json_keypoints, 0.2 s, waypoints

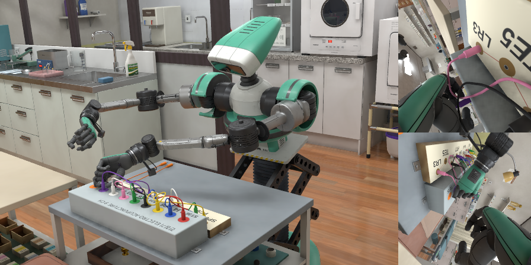R 704 -351 175, 90 0 -43, 0 100 -1, 12, tips 17 27 107, 18 66 107, 6 43 74, -10 40 66, -22 39 59. L 739 -154 89, 86 35 -36, -34 94 9, 9, tips 17 -30 107, 18 -64 108, 6 -43 74, -10 -40 65, -21 -39 59. Base. Camera 1573 1043 676, -71 -64 -28, -66 75 -5
{"right": {"points": [595.4, -350.3, 226.1, 703.9, -366.7, 174.9, 703.8, -334.4, 174.6], "thumb": [17.2, 27.4, 106.8], "index": [17.5, 66.1, 107.5], "middle": [6.3, 43.3, 74.3], "ring": [-10.0, 40.1, 65.9], "little": [-21.6, 39.0, 59.2]}, "left": {"points": [635.0, -195.6, 132.2, 733.8, -140.1, 90.1, 743.7, -167.3, 87.6], "thumb": [17.4, -29.7, 106.5], "index": [17.6, -64.4, 107.7], "middle": [5.8, -43.2, 73.7], "ring": [-9.8, -40.3, 65.2], "little": [-21.3, -39.0, 59.4]}, "base": [0.0, 0.0, 0.000]}

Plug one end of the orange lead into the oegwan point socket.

{"right": {"points": [595.3, -350.1, 226.0, 703.8, -366.4, 174.7, 703.7, -334.3, 174.5], "thumb": [17.2, 27.6, 106.8], "index": [17.5, 66.7, 107.6], "middle": [6.3, 43.3, 74.4], "ring": [-10.1, 40.1, 65.5], "little": [-21.0, 39.0, 58.6]}, "left": {"points": [633.3, -196.4, 133.7, 732.2, -141.1, 91.6, 742.0, -168.0, 89.1], "thumb": [17.6, -29.2, 106.9], "index": [17.5, -63.6, 107.7], "middle": [5.7, -43.3, 73.8], "ring": [-9.9, -39.8, 65.8], "little": [-20.3, -39.2, 59.3]}, "base": [0.1, 0.0, 0.000]}
